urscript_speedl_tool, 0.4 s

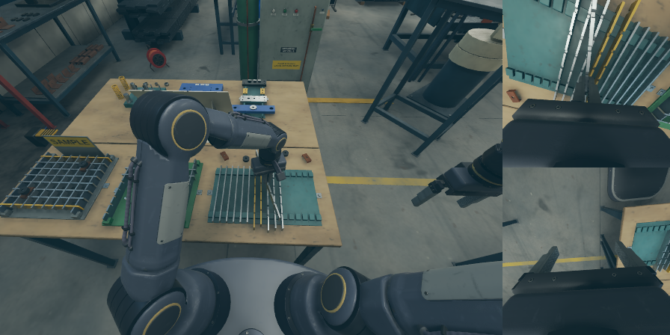R 496 464 233, 0 100 0, -100 0 3, 110. L 57 619 404, 0 100 0, -97 0 -24, 5. Base. Camera 723, 0 80 60, 100 0 0

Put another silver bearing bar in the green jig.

speedl(in_tool([-0.001, 0.001, 0.000, 0.00, 0.00, 0.00]), a=5) # right
rq_move(0) # right
speedl(in_tool([-0.078, 0.226, 0.001, -0.01, -0.01, -0.73]), a=5) # left
rq_move(255) # left
set_base([0.000, 0.000, 0.000])
